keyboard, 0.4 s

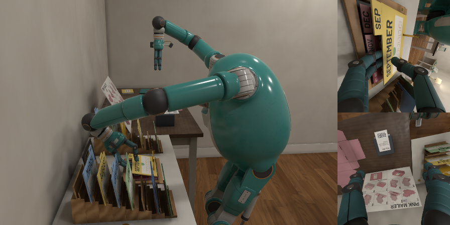R -57 209 1658, -1 100 0, -2 0 -100, 126, tips 0 -75 146, 12 74 147, -12 74 147. L -133 517 1082, 71 70 7, 70 -71 8, 17, tips 0 3 142, 12 -31 150, -12 -31 150. Base. Camera 576, 0 28 96, 100 -1 0

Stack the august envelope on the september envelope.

L> a22 r22 s12 k1 j6 x1
